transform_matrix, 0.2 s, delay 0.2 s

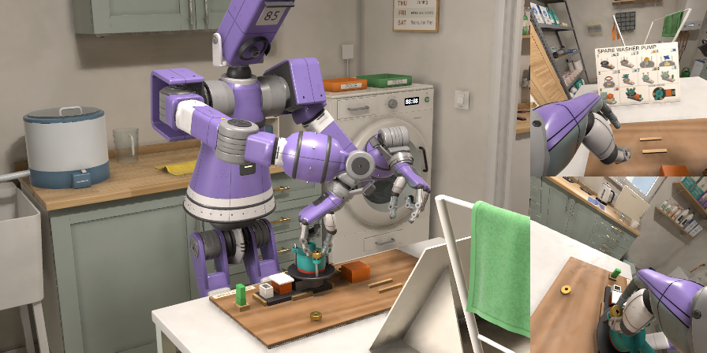R 482 -66 125, 0 0 -100, -36 -93 0, 10, tips 15 31 124, 15 66 125, 7 45 63, -10 43 56. L 483 193 164, 11 -46 -88, -97 -25 0, 23, tips 15 -20 125, 15 -73 126, 7 -43 74, -10 -40 66. Base. Camera 1665 -889 665, -84 49 -24, 51 86 -3
right matrix: 0.935 -0.356 0.002 0.482 -0.356 -0.935 -0.002 -0.066 0.003 0.001 -1.000 0.125; gripper: 0.010; thumb: 0.015 0.031 0.124; index: 0.015 0.066 0.125; middle: 0.007 0.045 0.063; ring: -0.010 0.043 0.056
left matrix: 0.222 -0.968 0.114 0.483 -0.854 -0.250 -0.457 0.193 0.471 0.004 -0.882 0.164; gripper: 0.023; thumb: 0.015 -0.020 0.125; index: 0.015 -0.073 0.126; middle: 0.007 -0.043 0.074; ring: -0.010 -0.040 0.066
base: 0.000 0.000 0.000

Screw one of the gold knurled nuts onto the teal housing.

right matrix: 0.945 -0.326 -0.005 0.482 -0.326 -0.945 -0.003 -0.066 -0.004 0.004 -1.000 0.125; gripper: 0.011; thumb: 0.015 0.030 0.124; index: 0.015 0.067 0.125
left matrix: 0.222 -0.968 0.114 0.484 -0.854 -0.250 -0.457 0.193 0.471 0.005 -0.882 0.163; index: 0.015 -0.073 0.125; ring: -0.010 -0.040 0.065
